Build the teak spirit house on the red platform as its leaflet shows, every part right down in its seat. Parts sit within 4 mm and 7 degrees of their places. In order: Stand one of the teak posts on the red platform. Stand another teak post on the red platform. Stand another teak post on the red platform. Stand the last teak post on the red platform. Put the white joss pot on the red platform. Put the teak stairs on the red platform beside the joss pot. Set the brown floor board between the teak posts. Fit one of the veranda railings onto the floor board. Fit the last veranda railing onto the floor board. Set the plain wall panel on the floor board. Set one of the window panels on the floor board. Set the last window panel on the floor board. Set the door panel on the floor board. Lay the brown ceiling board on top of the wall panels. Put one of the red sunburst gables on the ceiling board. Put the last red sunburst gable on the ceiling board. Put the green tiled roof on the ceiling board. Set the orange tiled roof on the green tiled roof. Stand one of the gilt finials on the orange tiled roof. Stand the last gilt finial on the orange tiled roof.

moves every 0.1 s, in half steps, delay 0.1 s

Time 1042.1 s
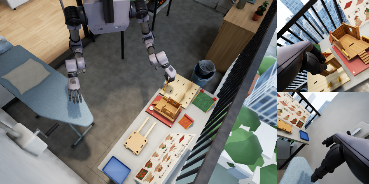C558 R414778409500591459532461414096t515488623i526605624m505606625r484606622l460602603e391770524 L578795458503600499420503560000t514461624i521446626m505446625r488458556l472460551e533771548

L464492401500502498500
L481498396
L491506397498502498500
L496516401
L501530416
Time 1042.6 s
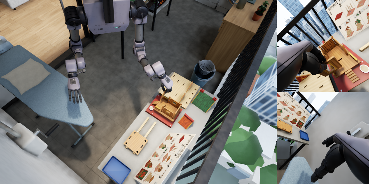C558 R414778409500591459532461414096t515488623i526605624m505606625r484606622l460602603e391770524 L572795431504600498421504562000t514461624i521446626m505446625r488457556l472460551e519772518

L505538438500502498500
L505542466
L503536488498500500500
L502522498
hold
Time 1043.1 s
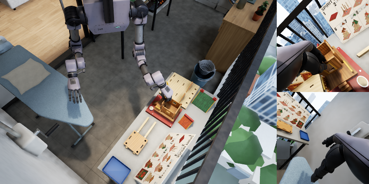C558 R414778409500591459532461414096t515488623i526605624m505606625r484606622l460602603e391770524 L573804422504600499422504562000t514461624i521446626m505446625r488457556l472460551e520771511

hold
hold
L504502500498498500500
L506502499496496500500
L506502499494496499500
L506502497494496499500
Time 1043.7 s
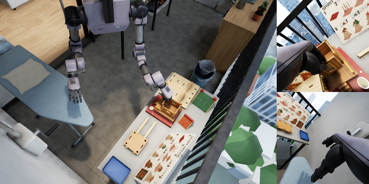C558 R414778409500591459532461414096t515488623i526605624m505606625r484606622l460602603e391770524 L574804421505600496421506561000t514461624i521446626m505446625r488457556l472460551e520771512

L508502495
L511500493
L511500493
L510502495
L506504497
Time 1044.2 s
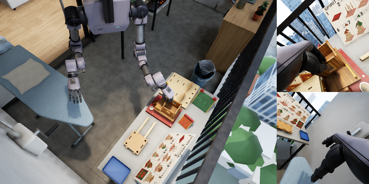C558 R414778409500591459532461414096t515488623i526605624m505606625r484606622l460602603e391770524 L576805420505600494420507560000t514461624i521446626m505446625r488457556l472460551e522771511

L502504498
L498504500
L498506500t505472487i498519491m500513493
L500508500
L500508500
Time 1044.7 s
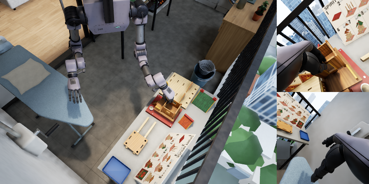C558 R414778409500591459532461414096t515488623i526605624m505606625r484606622l460602603e391770524 L577806419505600494420507560000t515461624i521446626m505446625r488457556l472460551e522771511

L500506500
hold
hold
hold
L500506500
L500510500500498500500
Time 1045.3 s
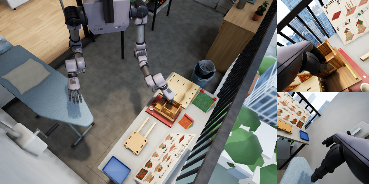C558 R414778409500591459532461414096t515488623i526605624m505606625r484606622l460602603e391770524 L577807419505600494420507560000t515461624i521446626m505446625r488457556l472460551e522771511

L500508500
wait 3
Lt502485495i499510496m500507497
Lt500501500i500501500m500501500
Li500499500m500499500
hold
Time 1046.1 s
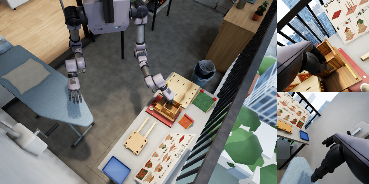C558 R414778409500591459532461414096t515488623i526605624m505606625r484606622l460602603e391770524 L577808419505600494419507559002t514463624i521445626m505445625r488457556l472460551e522771511

Lt500500499i500499500m500499500
Li500499500m500499500
Lt500504500i501495500m500495500
Lt501508500i501490499m500491499r500502505l500501504
Li501492500m500493500r500501505
Lt500504500i500496499r500500506l500501504
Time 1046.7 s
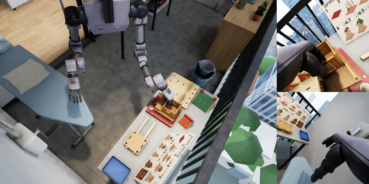C558 R414778409500591459532461414096t515488623i526605624m505606625r484606622l460602603e391770524 L577808419505600494419507559016t515469624i522438625m505438625r488459558l472460553e522771511

Lr500501506l500501504
Lt500499501l500501504
L500490500r500501503l500501504
L500472500l500501502
L500454500i500500501r500500501
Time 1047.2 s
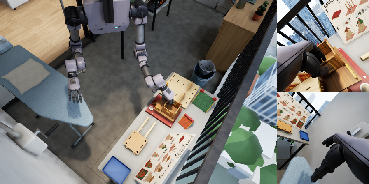C558 R414778409500591459532461414096t515488623i526605624m505606625r484606622l460602603e391770524 L577807419505600494420507559019t515470625i522436625m505436625r489460565l473462559e522770511

L500440500
L500442500
L500456498
L500472500
L500488500
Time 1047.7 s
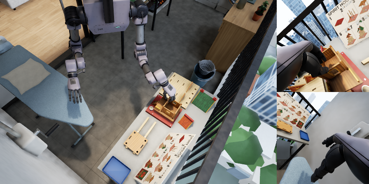C558 R414778409500591459532461414096t515488623i526605624m505606625r484606622l460602603e391770524 L577793419505600494419508559019t515470625i522436626m505436625r489460566l473462559e523770508

hold
hold
B500500499
B502499493
B507498483
B512496470
